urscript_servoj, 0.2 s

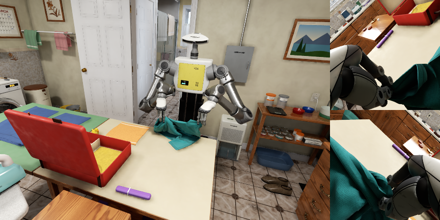R joints 25 21 -36 135 10 -104 40, 535 -101 962, 8 2 -100, 97 24 9, 0, tips 19 53 130, 30 63 138, 6 55 138, -11 47 60. L joints 27 37 -28 138 30 -92 37, 556 164 1001, 12 -5 -99, -91 38 -13, 0, tips 19 -54 131, 29 -60 137, 5 -42 130, -11 -51 131. Torso joints 752. Base. Camera 1547 225 1497, -88 -27 -40, -31 95 4
servoj([0.4395, 0.3658, -0.6310, 2.3475, 0.1724, -1.8076, 0.6900]) # right
rq_move(255) # right
set_thumb([0.019, 0.053, 0.130]) # right
set_index([0.030, 0.063, 0.138]) # right
set_middle([0.006, 0.055, 0.138]) # right
set_ring([-0.011, 0.047, 0.060]) # right
servoj([0.4740, 0.6525, -0.4908, 2.4044, 0.5168, -1.6137, 0.6436]) # left
rq_move(255) # left
set_thumb([0.019, -0.054, 0.131]) # left
set_index([0.029, -0.060, 0.137]) # left
set_middle([0.005, -0.042, 0.130]) # left
set_ring([-0.011, -0.051, 0.131]) # left
set_torso([0.752])
set_base([0.000, 0.000, 0.0000])

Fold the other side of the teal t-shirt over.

servoj([0.4377, 0.3659, -0.6327, 2.3556, 0.1698, -1.8123, 0.6909]) # right
set_thumb([0.021, 0.076, 0.118]) # right
set_index([0.020, 0.035, 0.127]) # right
set_middle([0.005, 0.034, 0.124]) # right
servoj([0.4720, 0.6539, -0.4900, 2.4129, 0.5156, -1.6180, 0.6462]) # left
rq_move(254) # left
set_thumb([0.021, -0.078, 0.117]) # left
set_index([0.019, -0.032, 0.125]) # left
set_middle([0.006, -0.041, 0.129]) # left
set_ring([-0.011, -0.052, 0.131]) # left
set_base([0.036, 0.000, 0.0000])
